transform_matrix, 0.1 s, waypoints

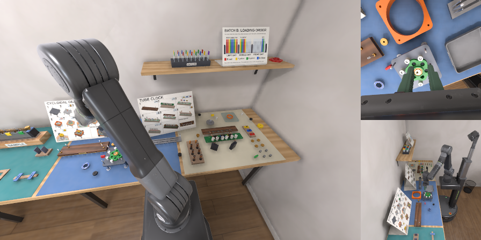R 423 292 159, 0 0 -100, -36 -93 0, 26. Base. Head -9 41. Camera -86 -11 723, 74 -11 -66, -15 -99 0
matrix: 0.934 -0.358 -0.001 0.423 -0.358 -0.934 -0.002 0.292 0.000 0.002 -1.000 0.159; gripper: 0.026
base: 0.000 0.000 0.000
head: -0.149 0.722

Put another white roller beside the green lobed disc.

matrix: 0.934 -0.357 -0.002 0.423 -0.357 -0.934 -0.003 0.293 0.000 0.004 -1.000 0.158
base: 0.000 -0.032 0.000
head: -0.145 0.722
